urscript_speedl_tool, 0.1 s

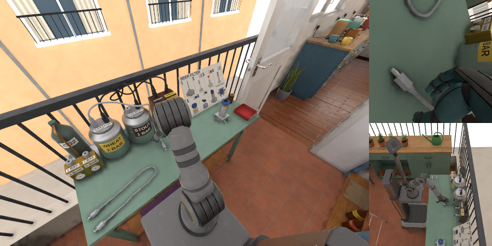R -142 680 510, 6 88 47, -87 27 -40, 36, tips 13 15 104, 17 64 105, 3 64 105. Base. Camera 1490, 0 73 68, 100 0 0

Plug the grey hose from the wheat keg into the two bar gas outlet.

speedl(in_tool([0.129, 0.017, -0.026, -0.10, 0.43, -0.19]), a=5)
rq_move(159)
set_thumb([0.000, 0.026, 0.000])
set_index([0.000, -0.025, 0.000])
set_middle([0.000, -0.025, 0.000])
set_base([0.000, 0.000, 0.00])
